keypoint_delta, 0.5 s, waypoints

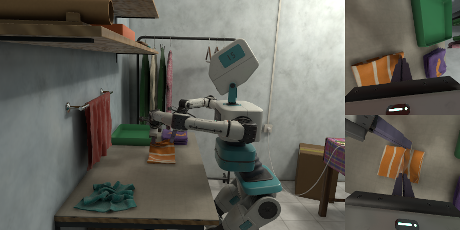R 7 529 1705, -31 90 -30, -10 28 95, 4. L -110 532 1691, -7 81 58, 7 -58 81, 3. Base. Camera 1349, 1 20 98, 100 -3 0

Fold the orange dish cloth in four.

R501545534501494485500499493 L503550519497488511496485520 B500500500
